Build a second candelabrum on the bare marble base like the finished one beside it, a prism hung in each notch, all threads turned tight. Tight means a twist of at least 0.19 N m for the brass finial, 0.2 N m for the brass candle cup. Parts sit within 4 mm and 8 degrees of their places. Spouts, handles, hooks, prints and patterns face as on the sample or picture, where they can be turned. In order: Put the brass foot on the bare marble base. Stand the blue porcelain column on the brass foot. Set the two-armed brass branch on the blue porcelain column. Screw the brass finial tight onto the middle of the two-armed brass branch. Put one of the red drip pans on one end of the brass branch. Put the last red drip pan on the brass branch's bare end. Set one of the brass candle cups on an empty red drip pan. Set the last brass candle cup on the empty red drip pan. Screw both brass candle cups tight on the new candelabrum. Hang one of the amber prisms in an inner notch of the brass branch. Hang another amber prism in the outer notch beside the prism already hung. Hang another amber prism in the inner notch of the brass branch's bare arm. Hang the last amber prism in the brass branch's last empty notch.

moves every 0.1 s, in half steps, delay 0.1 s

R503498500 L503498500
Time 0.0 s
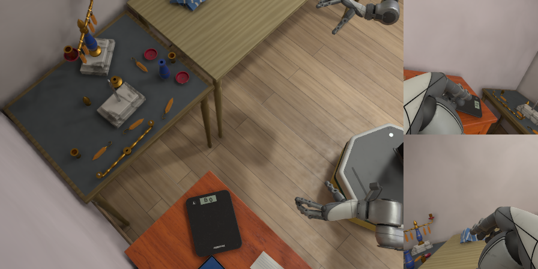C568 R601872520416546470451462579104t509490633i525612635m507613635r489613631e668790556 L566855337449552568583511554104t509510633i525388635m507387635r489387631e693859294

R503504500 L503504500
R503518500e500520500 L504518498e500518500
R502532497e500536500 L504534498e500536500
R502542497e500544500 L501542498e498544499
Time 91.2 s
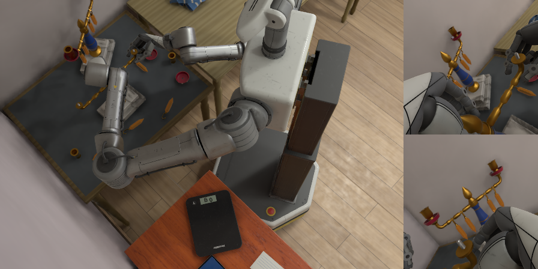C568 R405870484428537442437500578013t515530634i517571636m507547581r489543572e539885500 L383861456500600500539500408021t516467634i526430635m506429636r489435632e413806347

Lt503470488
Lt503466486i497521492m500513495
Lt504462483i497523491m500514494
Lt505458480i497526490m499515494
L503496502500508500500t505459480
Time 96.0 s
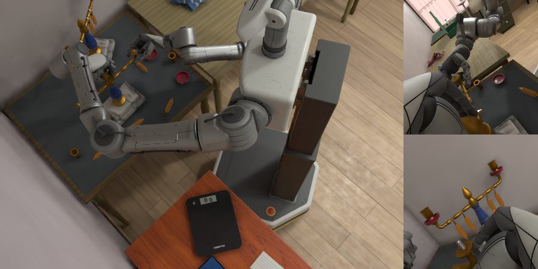C568 R405870484428537442437500578012t515531634i517571636m507547581r489543572e539885500 L383861457500600500430500429027t515471634i522427635m505428635r489433632e410803369

Lt499507499i501493500m501492500r500489500
Lt499507500i502495500m501494500r500489500
Lt499503501i502498500m501498500
Li502501500
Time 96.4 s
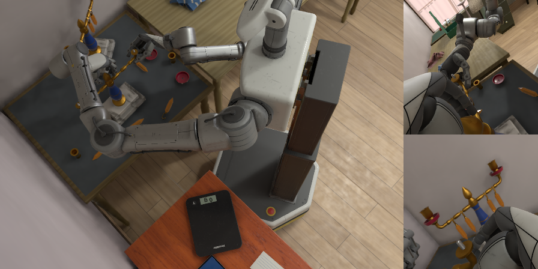C568 R405870484428537442437500578012t515531634i517571636m507547581r489543572e539885500 L383861457500600500430500429040t514478634i524421636m506421635r489422632e410803369

L501500498
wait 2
Rt500502500 L501498498
hold
L501498498500494500500
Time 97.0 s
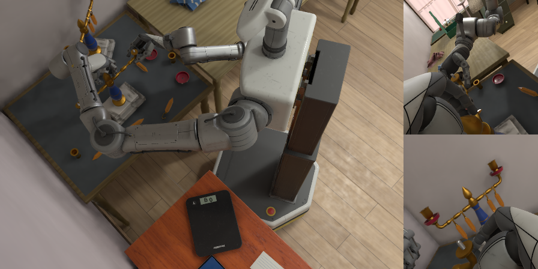C568 R405870484428537442437500578012t515531634i517571636m507547581r489543572e539885500 L383861457500600500430500429039t514477634i525422635m507422635r489421632e410803369

L503498500500458500500e499492460
L503498500500418500500
L504498495500402500500
L505498496502402501500
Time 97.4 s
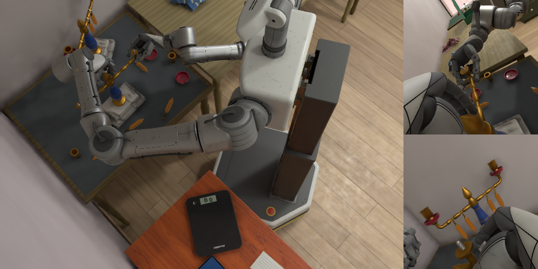C568 R405870484428537442437500578012t515531634i517571636m507547581r489543572e539885500 L382861457500600499463499407039t514477634i525422635m507422635r489421632e410800356

L507498500502408501500e510508445
L509498504503410500500e517566466
L506500505504406501500e519590487
L503500502503400502500e516580512
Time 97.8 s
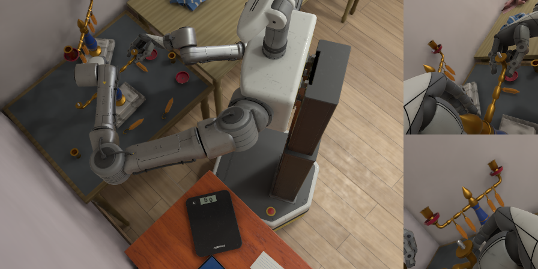C568 R405870484428537442437500578012t515531634i517571636m507547581r489543572e539885500 L383861456501600498522498402039t514477634i525422635m507422635r489421632e412804348

L503498502502420504500
L503496502500460503500
L502498501500488500500
hold
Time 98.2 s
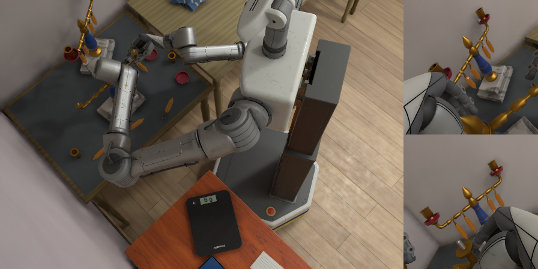C568 R405870484428537442437500578012t515531634i517571636m507547581r489543572e539885500 L383861457500600500569500428039t514477634i525422635m507422635r489421632e414816350

Rt500501500
Rt500501499 Lt501495500i500504500m500504500r500504500
L504498501499502502500t501492500i500507500m500507500r500508500
L504498501499504502500t502490500i500510500m500510500r500510500
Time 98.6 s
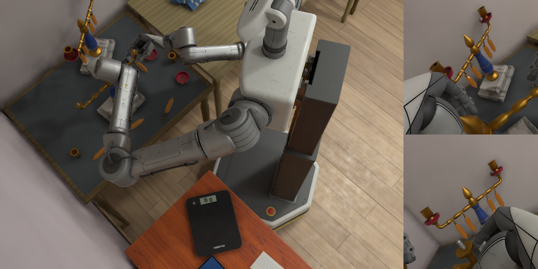C568 R405870484428537442437500578012t515531634i517571636m507547581r489543572e539885500 L383861457500600500570500428037t514476634i525423635m507423635r489422632e414816350

R500500500 L503498500500504500500i500506500r500506500
L501498498500504500500t500499499i500501499m500501499r500505500
L503500500500504500500t501483494i498509496m500505497
L503500500500504500500t504467486i497519493m499510495
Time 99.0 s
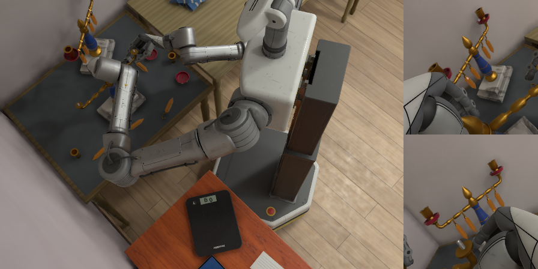C568 R404871484428537442437500578013t515530634i517571636m507547581r489543572e539885500 L383861457500600500568500426025t515470635i525429636m507429636r489432632e414816350

L501498498500504500500t505457479i497525490m499514494
L500496500500504500500t505459480
L500496500500504500500t505459480i497525490r500501500
Rt500502501 L500496500500512500500t505460480
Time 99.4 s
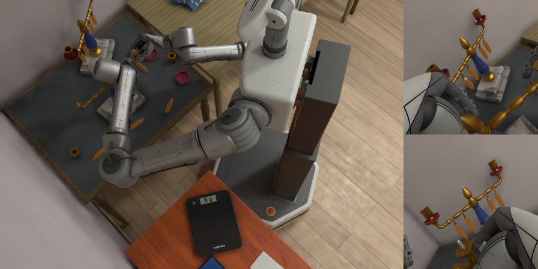C568 R405871484428537442437500578012t515530634i517571636m507547581r489543572e539885500 L383861457500600500565500424021t516467633i525430635m506429635r489434632e414815349

L500496500500526500500t505460480
Rt500502500 L500496500500536500500t504460480
L500496500502540501500t504460480
L500496500502532501500t504460481
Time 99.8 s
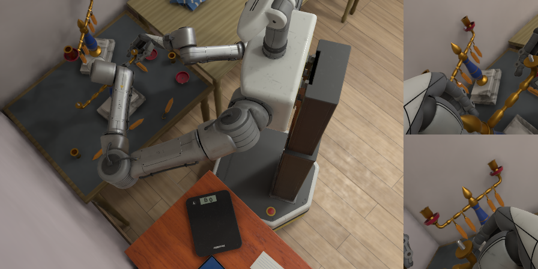C568 R405871484428537442437500578013t515530635i517571636m507547581r489543572e539885500 L383861457500600500552500415021t516466633i524430635m505429635r489435632e414813348

L499496502500518500500t504461481
R502498501 L499496502t504461481i498526490
Lt504461481
Lt503461480
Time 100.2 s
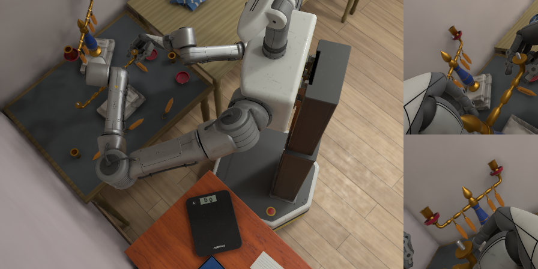C568 R404871484428537442437500578013t515530635i517571636m507547581r489543572e539885500 L383861456500600500540500408020t516466633i525430635m505429635r489435632e414811347

Lt501479493i496511497m501507498
Rt501503499 L500494500t500501500i498498500m500501500
Li498498500m500499500r500499500
L499496502i499498500
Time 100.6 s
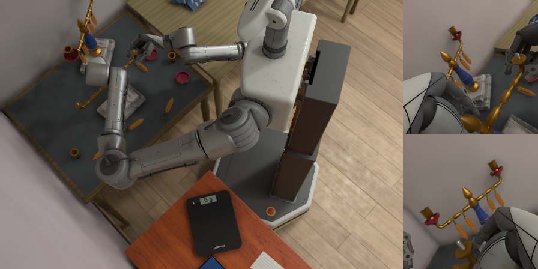C568 R404871484428537442437500578013t515530634i517571636m507547581r489543572e539885500 L383861457500600500540500408024t515468634i527429635m505428635r489434632e414811347

L500498500t500500499r500498500
Li499499500m500499500r500498500
Rt501504499 Lt500503500i500495500m500495500r500495500
Lt499506501i499494500m501495500r500492500
Lm501497500r500492500
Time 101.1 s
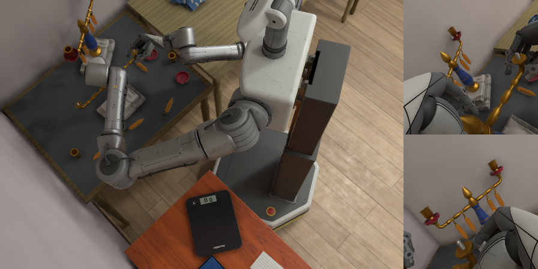C568 R404871484428537442437500578013t515530634i517571636m507547581r489543572e539885500 L383861457500600500539500408028t515470633i526427635m505426635r489431632e414811347

Lt500503501i499499500m501500500
Li500502500m501502500
L503498502t500499500
hold
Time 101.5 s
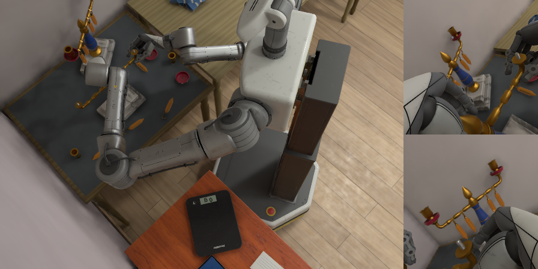C568 R404871484428537442437500578012t515530634i517571636m507547581r489543572e539885500 L383861457500600500539500408035t514475634i525424635m506424635r489423632e414811347

hold
hold
R512494504t501504500 L503496500t499504500i500496500m500496500r500497500
R526492509t500502500i499502500 Li500495500m500495500r500496500
R543496519502498497500t500497500i500505500
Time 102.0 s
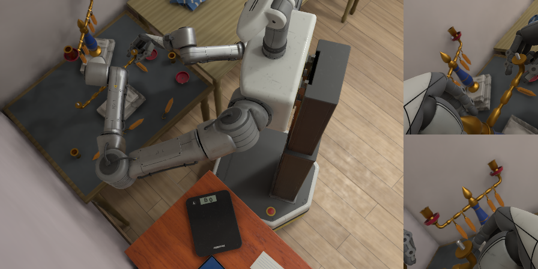C568 R405870484428537442437500578012t515531634i517571636m507547581r489543572e539885500 L383861457500600500539500408035t514475634i525423635m507424635r489423632e414811347

R556508526506494495500t499490500i500508500 L503498502
R564530524510490493500t498487500i500510500e560482563 Lt500501500
R568552519513486489500t498487500i500511500e565476567 L502494501
R567564517515484486500t498488500i500511500e565470564 L503466500e494474501
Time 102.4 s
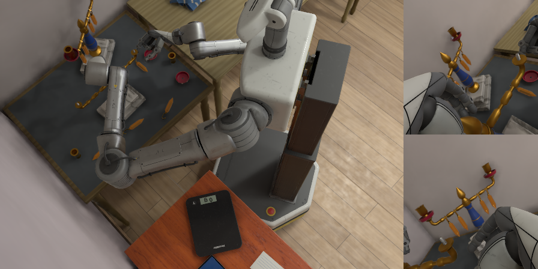C568 R418875489433544441433499575026t514522634i516581636m507547581r489543572e554881512 L383861457500600500539500408043t514478634i525419635m507420635r489419632e413810348

R565564515515484486500t498489500i500511500 L501436498501498498500
R567562514515484486500t499491500i500508500 L502432494506492495500
R567564514515484486500 L507446490511484491500
R567564514515484486500 L505470486517478487500
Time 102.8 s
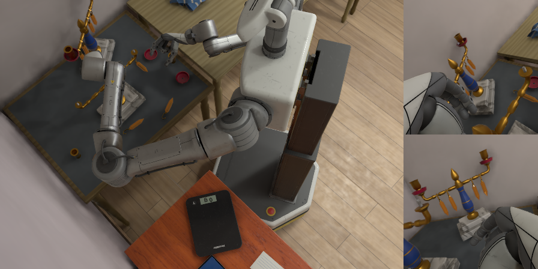C568 R431888492443555439426498567044t512510634i516593636m507547581r489543572e564876520 L383851457501600502542501409043t514479634i525419635m507420635r489419632e412804346

R565564513515484486500 L505490484519476484500t500498500i500501500m500502500r500503500
R565562513517484487500 L506500485520476482500t501495500i500505500m500505500r500506500
R563560511515484486500 L506500485520474482500t501495500
R552550510511486488500e519466539 L508502486522474484500t501496500i500505500m500504500
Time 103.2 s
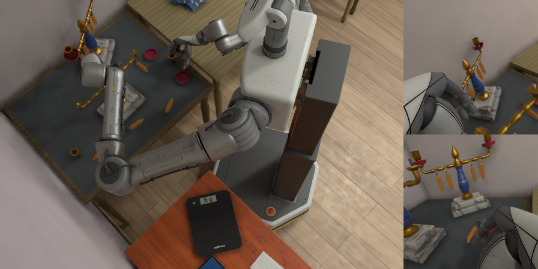C568 R445902495456568441418498558048t511507634i516594636m507547581r489543572e575869529 L384847455511598516557507418039t514477634i525421635m507422635r489422632e415808340

R539538508509490491500e510474530 L509502484522474484500t500496499i500502500m500501500
R522520504 L510506483520474482500t501486497i499507499m500504499
L512508484520474482500t500499500i500501500m500501500
R501498498501500498500 L516512485522474484500t500493498i499505499m500503499
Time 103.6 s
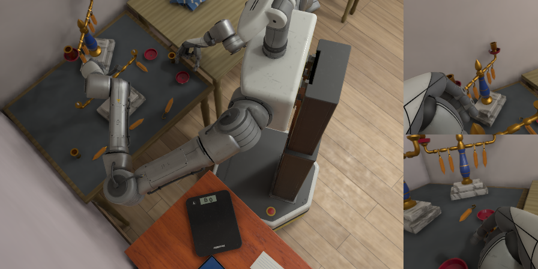C568 R454911497465574442414500552048t511507634i516594636m507547581r489543572e579863534 L386847452518592534573511433026t515469633i525427635m507426635r489425632e420816333

L519518484521474485500t499507502i500498501m500499501
L523524485519476484500t499505501
L529530487520476482500
L535538486520474482500
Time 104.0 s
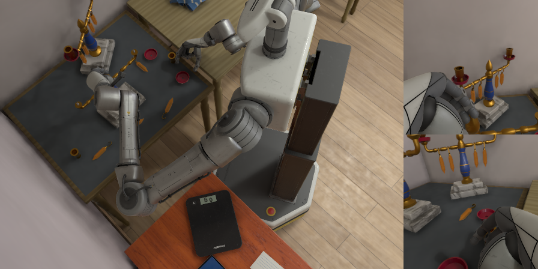C568 R454911497465574443414500552048t511507634i516594636m507547581r489543572e578863534 L391851450521582553587510452028t515471634i524427636m507426636r489425632e430833326

L541546485521474485500
L546554484521474485500
L548558485519476484500e584588494
L543550489515480486500e576572498
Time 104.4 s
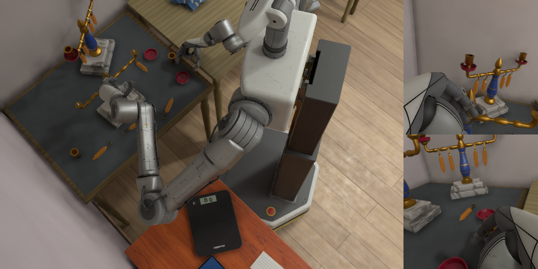C568 R454911497465574443414500552048t511507634i516594636m507547581r489543572e578863534 L398860447518572567595505468029t515472634i524427636m507426636r489425632e442848324

L533538492513484489500e560554502
L518522496e535532503
Le510510503
L501500498500500500500
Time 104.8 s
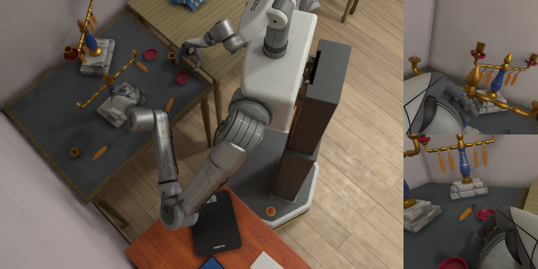C568 R454911497465574443414500552048t511507634i516594636m507547581r489543572e578863534 L404868446515564575598500480029t515472634i524427636m507426636r489425632e455860324

L501498498
hold
hold
hold
